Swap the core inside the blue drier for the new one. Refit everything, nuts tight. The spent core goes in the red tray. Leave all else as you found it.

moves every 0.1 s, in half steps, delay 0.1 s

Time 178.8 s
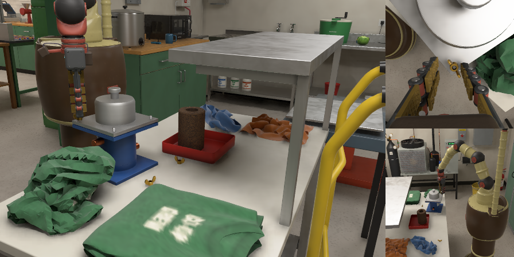C520 R418575499500600501533501405039e401427568

R466494534
R498496552
R521498560
R536494537
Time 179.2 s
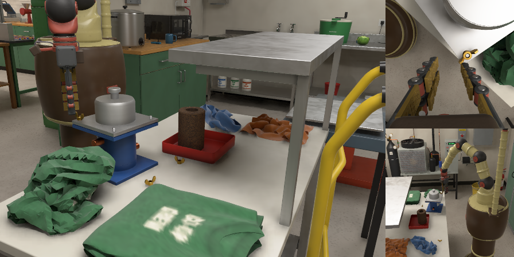C520 R412574505501600500532500405039e397424570

R537488504
R536474474
R530468461
R516494465
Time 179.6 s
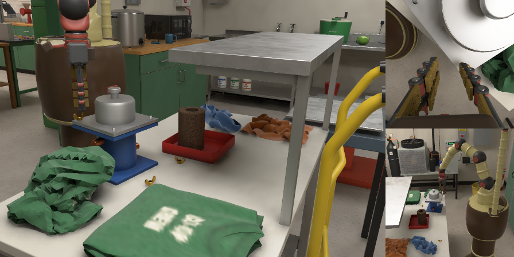C520 R419571504500600500532500405039e401423572

R497524476
R468526484
R446508490
R446496511
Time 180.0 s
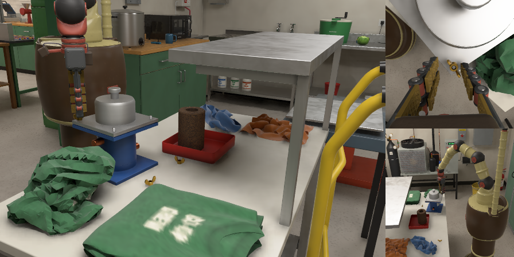C520 R419575499500600501533501405039e401427568

R468494533
R498496552
R521496560
R534494538
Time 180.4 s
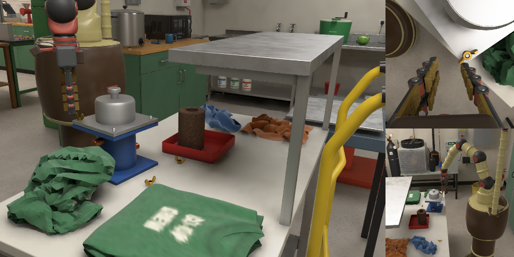C520 R412574505501600500532500405039e397424570

R536488502
R536474474
R532466460
R518494464
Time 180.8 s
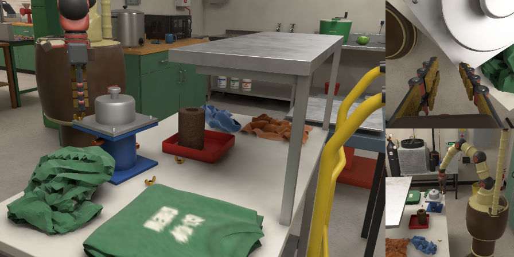C520 R419571504500600500532500405039e401423572

R502526476
R494528490
hold
hold
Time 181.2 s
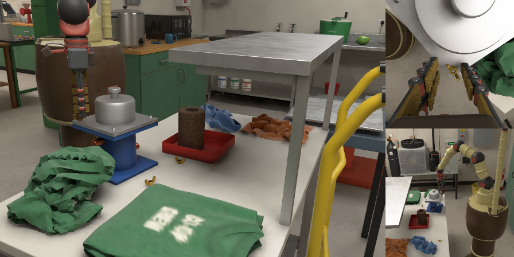C520 R420575499500600501532501405039e402427568

hold
hold
hold
R500498500
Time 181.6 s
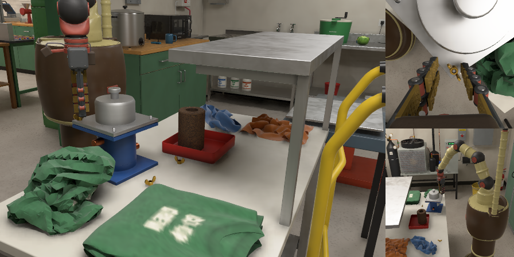C520 R420575499500600500533500405039e402427568

R500498500
hold
hold
hold
R471496498
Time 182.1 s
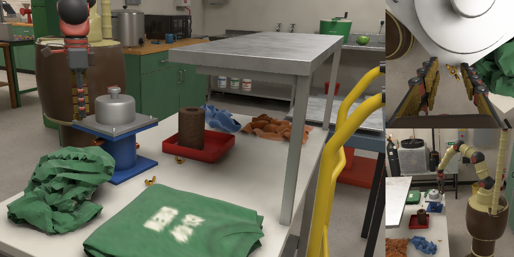C520 R420575499500600500533500405039e402428568

R447496496
R446496511
R467496531
R498496552
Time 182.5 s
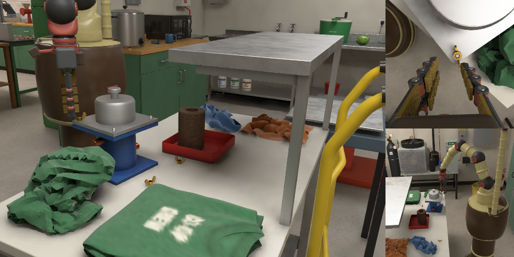C520 R413575499501600500533500405039e398427568

R521496560
R534494538
R536488502
R537474471
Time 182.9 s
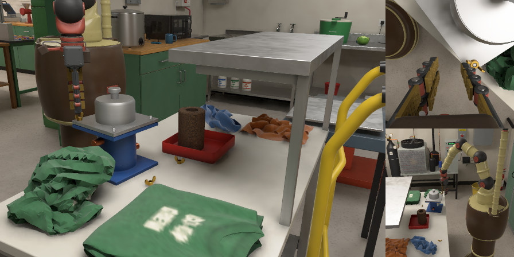C520 R416574508500600500532500405039e399423572

R532466460
R516494465
R497526476
R474526487
